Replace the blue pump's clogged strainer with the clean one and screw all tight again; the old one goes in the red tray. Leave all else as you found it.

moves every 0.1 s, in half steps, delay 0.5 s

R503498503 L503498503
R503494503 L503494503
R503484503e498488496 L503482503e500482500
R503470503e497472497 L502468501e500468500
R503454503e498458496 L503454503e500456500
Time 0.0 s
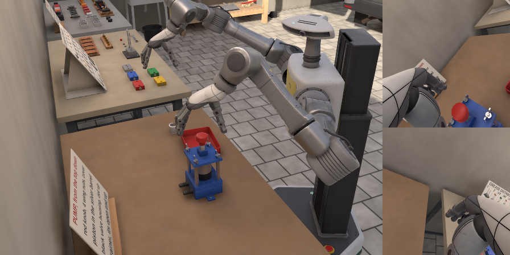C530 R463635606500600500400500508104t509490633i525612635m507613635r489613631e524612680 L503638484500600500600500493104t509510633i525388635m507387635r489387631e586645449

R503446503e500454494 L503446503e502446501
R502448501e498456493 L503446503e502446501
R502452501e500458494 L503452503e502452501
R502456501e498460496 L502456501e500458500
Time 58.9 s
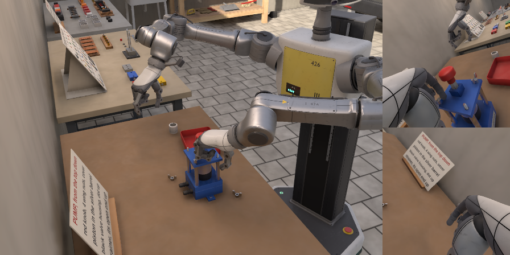C530 R456653546500600500426500433041t512511630i516591631m507547580r489544571e478610651 L507661475484596523588524460040t513489630i517413631m507453580r489457571e624612449

L498498487
L501498490
L501498493
L497498500e486498504
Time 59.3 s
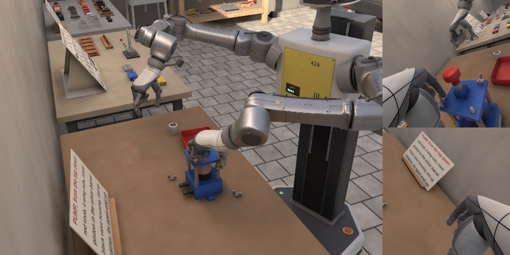C530 R456653546500600500425500433041t512511630i516591631m507547580r489544571e478610651 L503661474484596523588524460042t513489630i516408632m507453580r489457571e620613450

L493498505
L495498506
hold
L503498500
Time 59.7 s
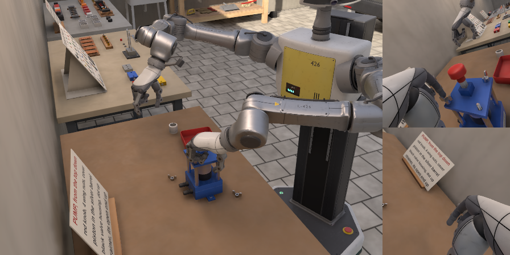C530 R456653546500600500426500433041t512511630i516591631m507547580r489544571e478610651 L502661471484596523588524460042t513489630i517409631m507453580r489457571e619614450

hold
hold
hold
hold
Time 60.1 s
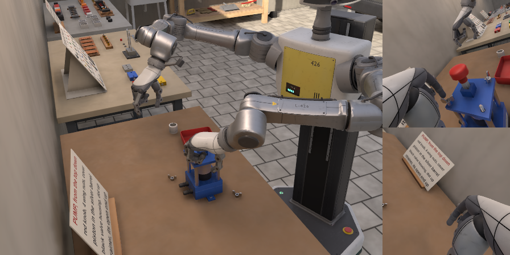C530 R456653546500600500426500433041t512511630i516591631m507547580r489544571e478610651 L501661471484596523588524460042t513489630i517409631m507453580r489457571e618614451

L504498501
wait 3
L492496504493504496500t501496496i500504496
L482492506487508491500t502493493i500508493
L479492509485510490500t502491493i500510493
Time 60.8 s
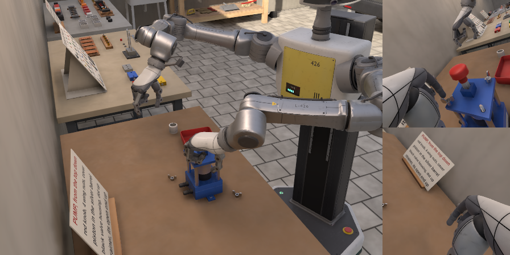C530 R456653546500600500426500433041t512511630i516591631m507547580r489544571e478610651 L501661471484596523588524460042t513489630i517409631m507453580r489457571e618614451

L481494507484510491500t502490496i500510496
L485496506482510490500i501510499
L489496507482510490500t501495500i501505500
L493500505484510491500t500497500i500504500
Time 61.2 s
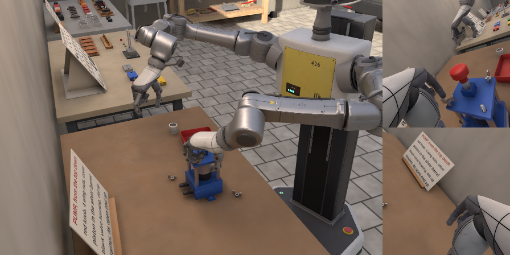C530 R456653546500600500426500433041t512511630i516591631m507547580r489544571e478610651 L500660471486597520588521457038t513486627i517412628m507453580r489457571e617613451

L496502505485510493500t500497500
L500500503491506495500t500501499i501505499
Lt500489497i502515495m500500498r500499498
Lt500497500i500500501m500500501r500500501
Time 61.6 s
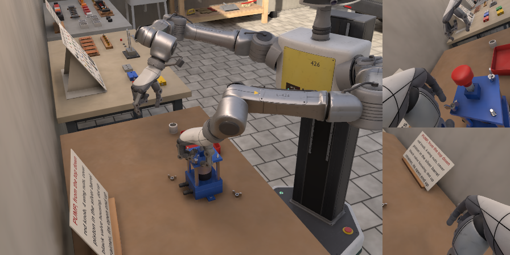C530 R456653546500600500426500433041t512511630i516591631m507547580r489544571e478610651 L496660472495600509585509449021t515476622i517425623m507453580r489457571e607610456

L503498500t500492499i500504499m499500500r500500499
Lt499502502i499497503m500500502r500500501
Lt500498501i500503501
Lt500497501i500503501
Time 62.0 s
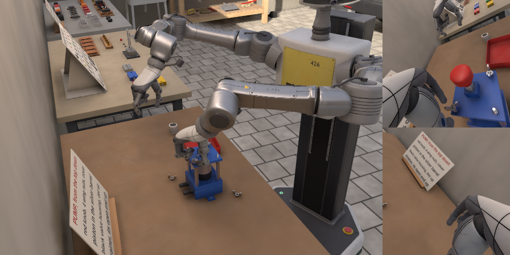C530 R455653546500600500426500433041t512511630i516591631m507547580r489544571e478610651 L495660473500600500583500444016t516474622i518430623m507453580r489457571e602608459

Li501505500
Lt501495500i501505500
Lt501495500i501505500
Lt501495500i500505500
Lt501495500i500505500
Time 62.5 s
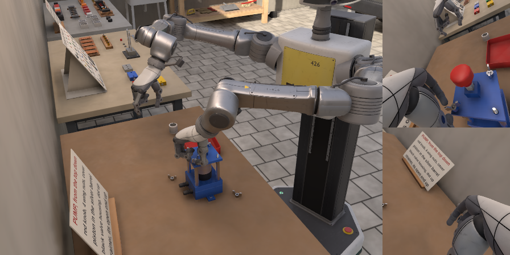C530 R456653546500600500426500433041t512511630i516591631m507547580r489544571e478610651 L495660472500600500583500444008t517468622i518434624m507453580r489456571e602608459

Lt501495500
Lt500497499i501503498m500500499
Lt501490495i502511493m500500497r500500498
Lt502483492i504517489m500500496r500500497
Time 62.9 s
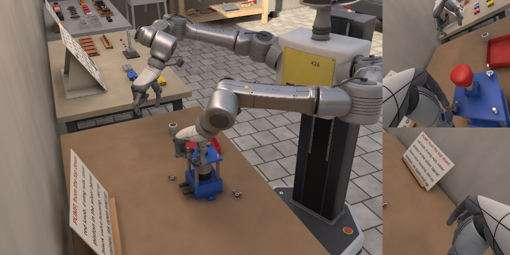C530 R456653546500600500426500433041t512511630i516591631m507547580r489544571e478610651 L495660472500600500583500444000t518462622i519440624m507453580r489456571e602608459

L504498501500498500500t502481491i504518488r500500497
L506496500500486500500t502481492i504518489m500500497r500500497
L507496498498472499500t502482492m500500497r500500497e516476500
L510494498500464500500t502482492m500500497r500500497
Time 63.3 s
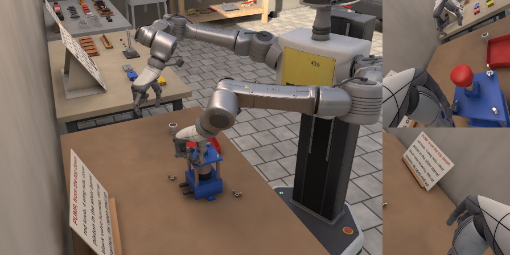C530 R456653546500600500426500433041t512511630i516591631m507547580r489544571e478610651 L495660472500600500583500444000t518459623i519442624m507453580r489456571e602608459

L508492499500464500500t502482492m500500497r500499497
L506486500499478502500t502482492m500500497r500499497
L504478501t502482492m500500497r500499497
L504472501t502482492m500500497r500499497
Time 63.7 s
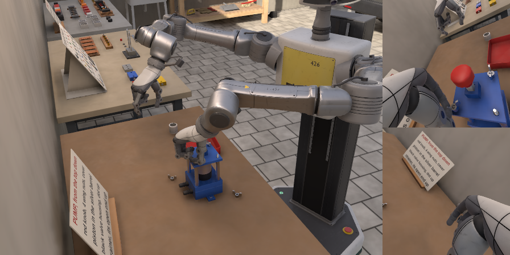C530 R455653546500600500426500433041t512511630i516591631m507547580r489544571e478610651 L495660472500600500585500447000t518457622i520444623m507453576r489456568e603607459

L503468500t502482491m500499497
L503476500t502482491r500499499e495490506
Lt502482492
Lt502482492
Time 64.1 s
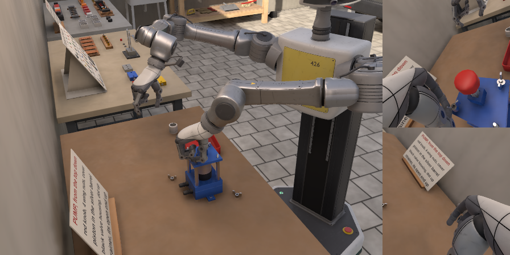C530 R456653546500600500426500433041t512511630i516591631m507547580r489544571e478610651 L495659472500600500595500468000t518457622i520444623m507453572r489455564e607600459

Lt502482492
R504498498500502500500 L501498496t502482492
R516492490499510502500 L492500475500506500500t502482492
R531486479495518503500 L480508452500514500500t502482492
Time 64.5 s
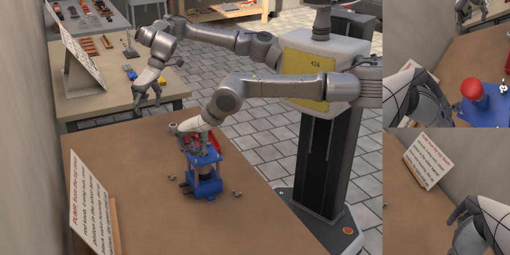C530 R456653546500600500426500433041t512511630i516591631m507547580r489544571e478610651 L496653472500600500595500468000t518457622i520444623m507452568r489454561e607598459

R543482465493526505500 L475538442500514500500t502482492
R551482459495532503500 L477568447500510500500t502482492
R557482454493534505500 L486588464500506500500t502482492e466566506
R563484454495534506500 L494598479t502482492e476558503
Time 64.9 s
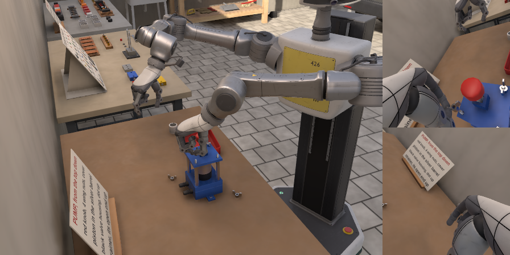C530 R456653546500600500425500434041t512511630i516591631m507547580r489544571e478610650 L495653472500600500595500468000t518457622i520444623m507452568r489454561e607597459

R566486453495534506500 L499600489t502482492e480558502
R564490452496534507500 L499596492t502482492e482560503
R564496449496536507500 L500582494t502481492e488552505
R565498448496536507500e522472388 L501564498t502481492e487542502
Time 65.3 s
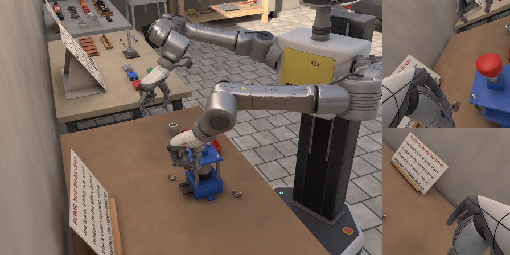C530 R463650540498600496414496448041t512511630i516591631m507547580r489544571e476608642 L490661461501600500592500460000t518457622i520444623m507452568r489454561e599608460

R568498448496534507500e536454386 L503546503t502482491e489532507
R567496449495534509500e547450385 L503528503t501482491
R568500450495534509500e555452389 L503512503t501482491
R565502451495534506500e564454394 Lt501482491
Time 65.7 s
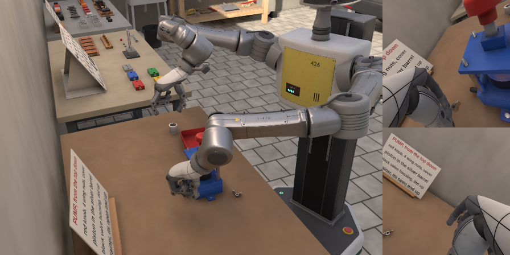C530 R476648529492599493404490472041t512511630i516591631m507547580r489544571e476604623 L489682457501600500591499459000t518457622i520444623m507452568r489454561e596620460

R563506451495534506500e571464395 Lt501482492
R563510451496534507500e578472399 Lt501482492
R567518446498530506500e588474399 L502498501t501482492
R567522446498526506500e596478406 Lt501482491
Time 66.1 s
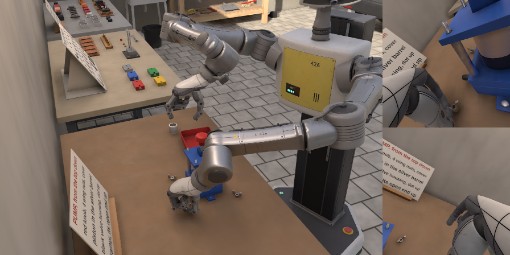C530 R489648518484598492401484499041t512511630i516591631m507547580r489544571e483595599 L489694457501600500591500459000t518457622i520444623m507452568r489454561e595626461

R555520457499520504500e582488425 Lt501482491
R539514473499514504500e560496448 Lt501482492
R518506489499508502500e530500473 Lt501482492
Lt501482492
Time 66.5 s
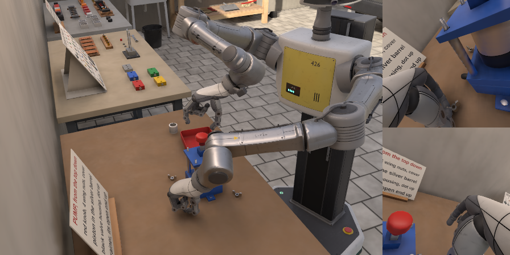C530 R503649507477597494405479524041t512511630i516591631m507547580r489544571e499587577 L489694457500600500591500459000t518457622i520444623m507452568r489454561e595626461

Lt501482491
Lt501482491
Lt501482492
Lt501482492
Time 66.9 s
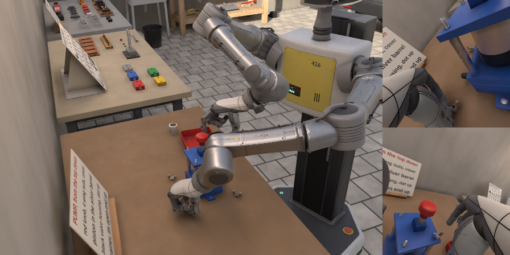C530 R514654497472596497411475539041t512511630i516591631m507547580r489544571e516583561 L489694457500600500591500459000t518457622i520444623m507452568r489454561e595626461

L502498504t501482492
Lt501482491
Lt501482491
Lt501482492
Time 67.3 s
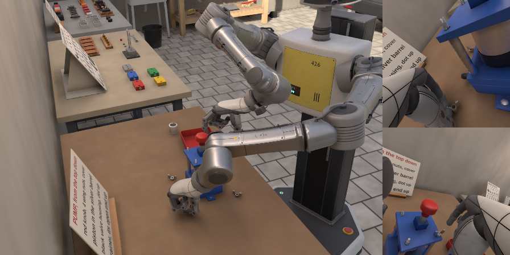C530 R515654497472596497412476541041t512511630i516591631m507547580r489544571e517582560 L489694457500600500591500459000t518457622i520444623m507452568r489454561e595626461

Lt501482492
Lt501482492
Lt500491496i502509495
Lt500500499i500501500
Lt500501500i500499500
hold
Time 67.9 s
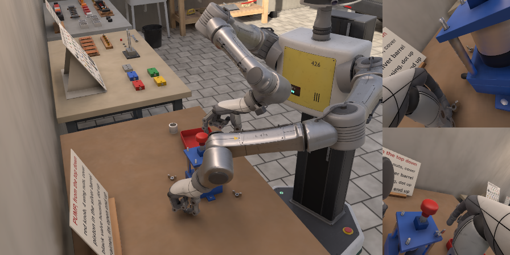C530 R515654497472596497412476540041t512511630i516591631m507547580r489544571e517582560 L489694457500600500591500459000t518457622i520444623m507452568r489454561e595626461

Lt500500499i500499500
Lt500501500i500499500
Lt499504500i499495500m500500501
Lt498509500i498489499m500501506r500502505
Lt498511501i498488500m499502508r500503507
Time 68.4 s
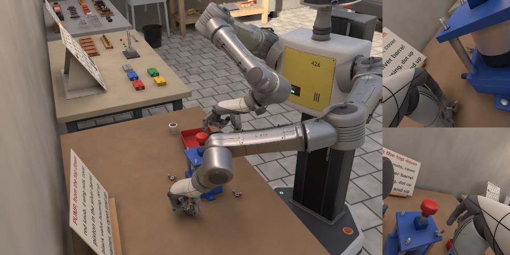C530 R515654497472596497412476540041t512511630i516591631m507547580r489544571e517582560 L489694457500600500591500459000t518459622i520442624m507452568r489454561e595626461

Lt498512500i498488500m499501508r500502507
Lt498511500i499490500m499500505r500500505
Lt498511501i499490500m500499503r500500504
Lt498511505i499490503m500499502
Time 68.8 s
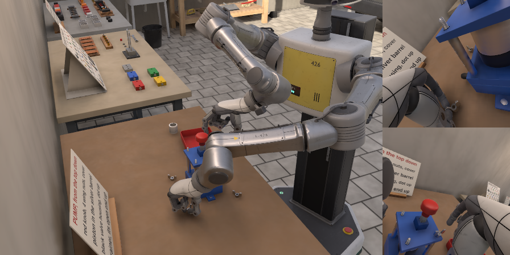C530 R515654497472596497412476540041t512511630i516591631m507547580r489544571e517582560 L489694457500600500591500459000t518462622i519439624m507452569r489454561e595626461

Lt498510507i499489507
Lt498508507i500491507m500500501
Lt499506503i500495504
L500502503t499504501i500497502
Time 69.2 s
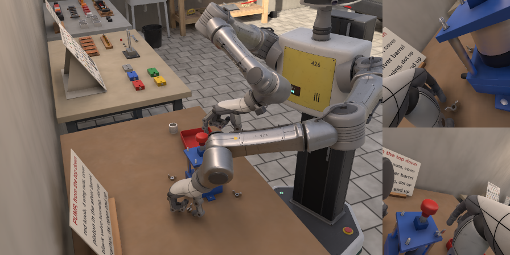C530 R515654497472596497412476540041t512511630i516591631m507547580r489544571e517582560 L489694457500600500591500459022t515476622i517423623m506453578r489456569e595626461

Lt499504499
Lt500504499
Lt500503500
Lt500499501i500498501
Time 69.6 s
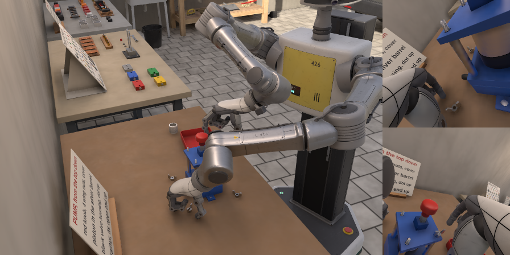C530 R515654497472596497412476540041t512511630i516591631m507547580r489544571e517582560 L489694457500600500591500459039t513487630i516410631m507453580r489457571e595626461

R500500503
Lt500497500i499497500
hold
L500494503t500498500
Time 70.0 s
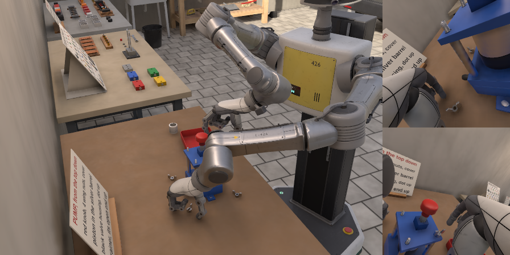C530 R515654497472596497412476540041t512511630i516591631m507547580r489544571e517583560 L488693457500600500591500459044t512491629i516410631m507453580r489457571e595626461

L500474500
L498448493500500500500i501500500
R502496504 L494432482t500501500i501501500
L509430474500496500500i500502500
L535436472500486500500e533458483
L564446471500476500500
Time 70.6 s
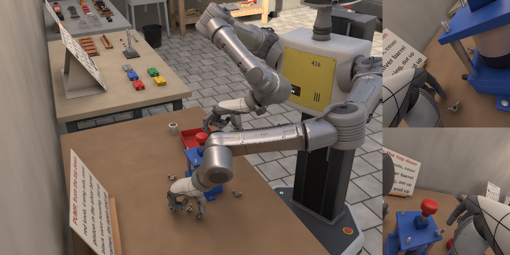C530 R515654497472596497412476540041t512511630i516591631m507547580r489544571e517583560 L489693457500600500591500459042t512489630i516408632m507453580r489457571e595626461

L584454475500470500500
L595462478500468500500
L595464481500470500500
L595466481501470498500e594452485
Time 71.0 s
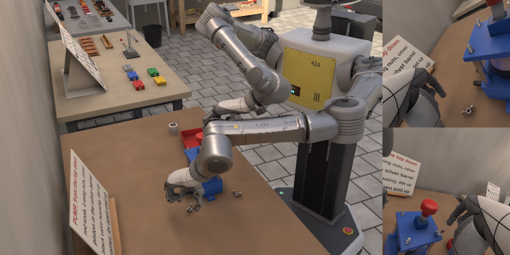C530 R515654497472596497412476540041t512511630i516591631m507547580r489544571e517582560 L488681453500600500592500460042t512489630i516409632m507453580r489457571e595621461

L595466481501468498500
L593464480501468498500
L595464481501470498500
L595464481501470498500
